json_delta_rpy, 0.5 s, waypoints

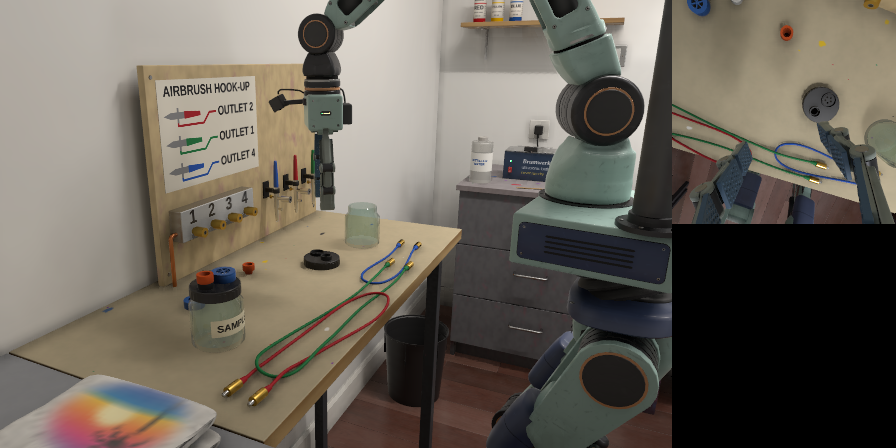R 450 168 169, 0 -1 -100, 68 -74 1, 85. Base. Camera -136 971 407, 55 -79 -29, -82 -57 0

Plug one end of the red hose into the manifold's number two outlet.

{"arm": {"position": {"x": -22.8, "y": 112.3, "z": -32.4}, "rotation": {"roll": 0.6, "pitch": -0.4, "yaw": 14.9}, "grip": 0.47}, "base": {"forward": 0.0, "left": 0.1, "turn_left": 0.0}}
